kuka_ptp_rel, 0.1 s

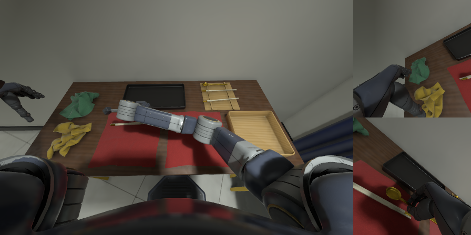R joints -27 56 -59 65 10 -89 75, 465 197 71, -1 0 -100, 100 2 -1, 3, tips 16 40 124, 21 57 125, 5 58 125, -13 59 121, -28 55 109. L joints 96 70 -52 95 68 -91 2, 381 550 263, 0 0 -100, -96 -30 0, 96, tips 15 12 123, 21 -106 124, 4 -106 125, -13 -107 122, -28 -104 102. Torso joints 596. Base. Head 0 57. Camera 103 3 624, 54 0 -84, 0 -100 0

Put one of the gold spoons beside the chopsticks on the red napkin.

R: PTP_REL {A1 -2.73, A2 1.03, A3 0.54, A4 -3.82, A5 0.22, A6 1.46, A7 0.46}
R: GRIP(0.0)
